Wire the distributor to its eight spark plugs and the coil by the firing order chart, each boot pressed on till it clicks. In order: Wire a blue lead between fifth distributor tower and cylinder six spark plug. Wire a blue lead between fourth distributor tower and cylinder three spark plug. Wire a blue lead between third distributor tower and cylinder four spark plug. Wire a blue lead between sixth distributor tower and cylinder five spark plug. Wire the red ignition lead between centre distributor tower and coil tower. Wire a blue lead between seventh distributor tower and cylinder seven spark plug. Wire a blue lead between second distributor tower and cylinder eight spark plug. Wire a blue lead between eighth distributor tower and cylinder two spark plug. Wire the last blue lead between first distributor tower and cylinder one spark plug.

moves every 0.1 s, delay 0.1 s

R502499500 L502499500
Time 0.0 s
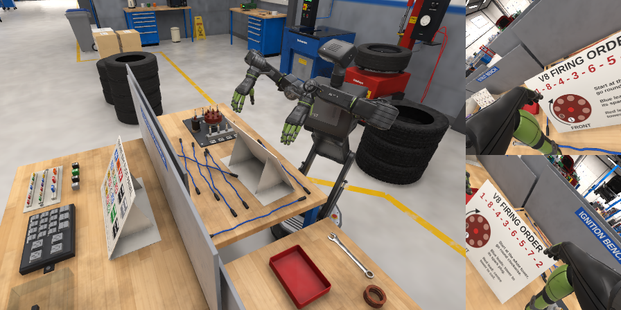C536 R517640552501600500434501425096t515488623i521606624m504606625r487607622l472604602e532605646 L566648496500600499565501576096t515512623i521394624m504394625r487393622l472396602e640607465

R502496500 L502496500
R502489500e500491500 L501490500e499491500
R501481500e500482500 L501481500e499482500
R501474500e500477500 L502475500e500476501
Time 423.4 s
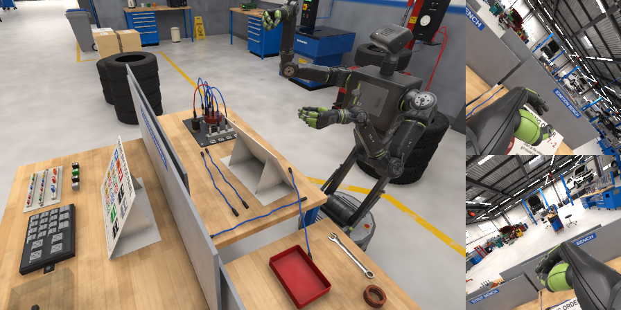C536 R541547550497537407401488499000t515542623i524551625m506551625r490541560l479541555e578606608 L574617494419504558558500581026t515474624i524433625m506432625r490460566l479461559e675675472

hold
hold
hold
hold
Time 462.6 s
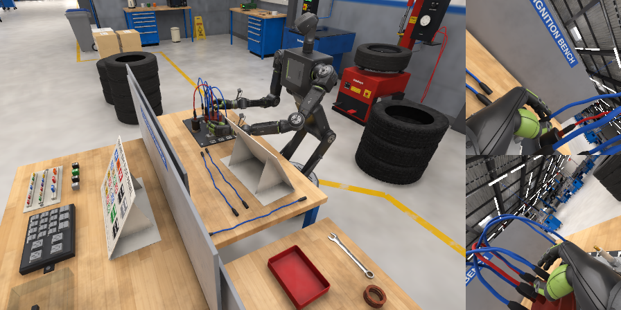C536 R468683643438497421421497562026t515526624i524567625m506568625r490540566l479539560e577699707 L466683590427496569569503573010t515467626i525444626m506440626r490460566l478461559e591672571

Lt502475491i497512495m499512495
Lr500500497
Lr500500497l501500498
Lr500500497l500500498
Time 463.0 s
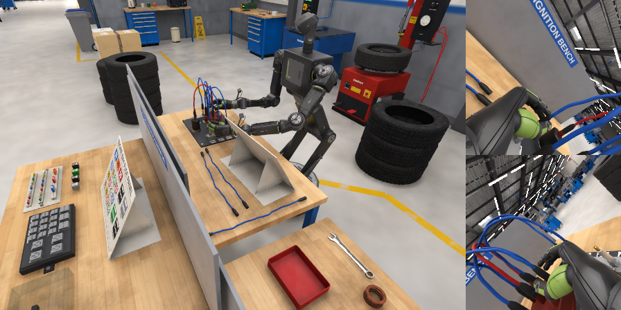C536 R468683643438497421421497562026t515526624i524567625m506568625r490540566l479539560e577699707 L466683590427496569569503573008t515466625i524445626m506441626r490460563l479461557e591671571

Lr500500497l500500498
Lr500500497l500500498
Lt504467486i496517493m499515493l500499498
Lt505460480i495520491m499519490r500499498l500499498
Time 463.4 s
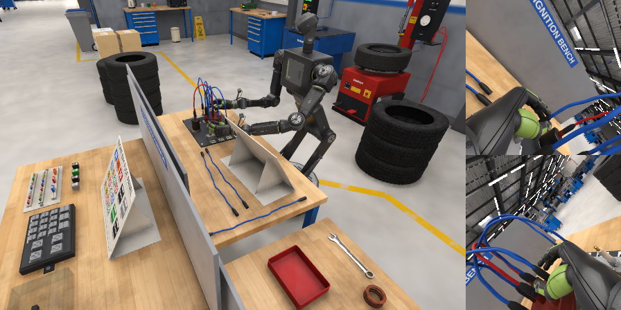C536 R468683643438497421421497562026t515526624i524567625m506568625r490540566l479539560e577699707 L466683590427496569569503573008t515466625i524445626m506441626r491460560l479461554e591671571

L501501501t505460479i496521490
L501503501r499499499l500499499
L501504501i493519491r499499499l500499499
R500499500 L501507501
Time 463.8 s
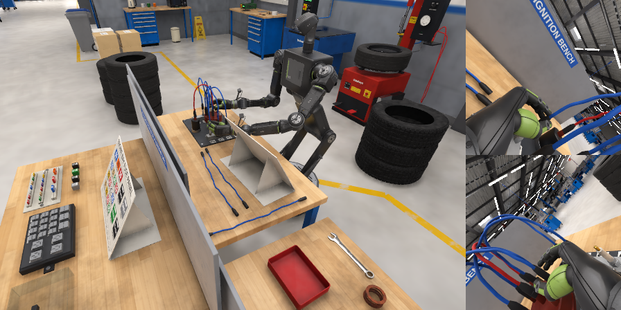C536 R468683643438497421421497562026t515526624i524567625m506568625r490540566l479539560e577698707 L466683590427495569569503573006t516464625i524445626m507442626r490459558l479459552e590671572

L501510501i496521490r500499499l500499499
L501512501
L501514502
L502514502t503460479r500498499
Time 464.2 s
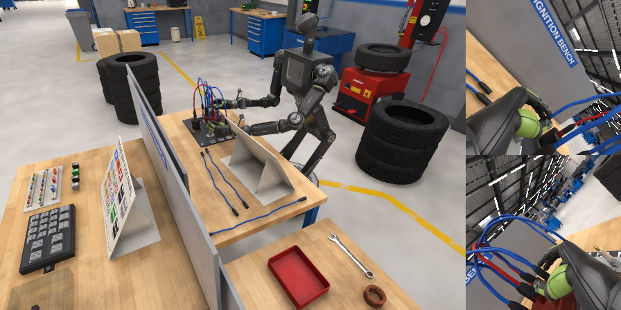C536 R468683643438497421421497562026t515526624i524567625m506568625r490540566l479539560e577698707 L466683590427494569569503573006t518464625i527445626m508442626r490458556l478458551e589671572

L502514501
hold
hold
L502515501t501459478m497520489
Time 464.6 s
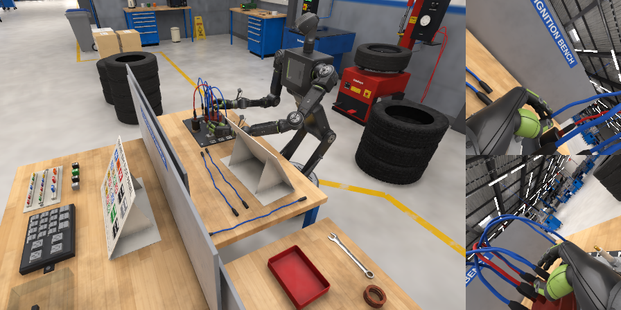C536 R468682643438497421421497562026t515526624i524567625m506568625r490540566l479539560e577698707 L466684590427494569568504573006t519464625i528445626m508441626r490457556l478458551e589671573

L502516501t502458477i491521490m497521489
L502518500i490522490
L502519500
L503519501
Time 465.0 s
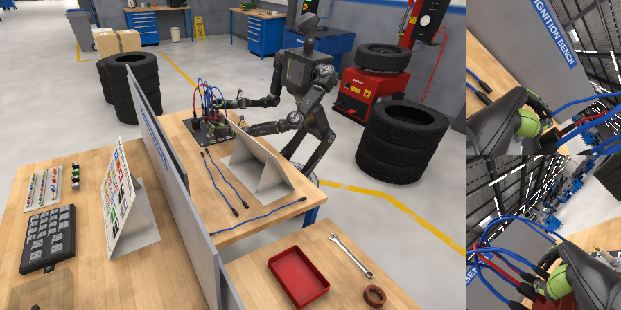C536 R468682643438497421421497562026t515526624i524567625m506568625r490540566l479539560e577698707 L466684590428493569568504573006t520463625i526442627m506441626r490457556l478458551e588671573

hold
hold
L504517502t499459476i490526488m499523487
L505518502
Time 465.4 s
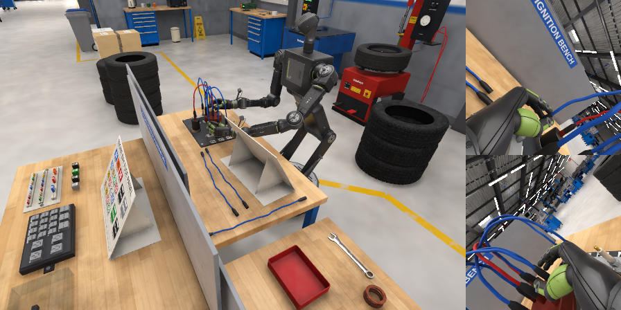C536 R468682643438497421421497562026t515526624i524567625m506568625r490540566l479539560e577698707 L466685590427493568568504573006t522462625i528441627m506441626r490457556l478458551e588671573

L506518503i490527488
L506519504t500459475i491528487
Lm499524486
hold
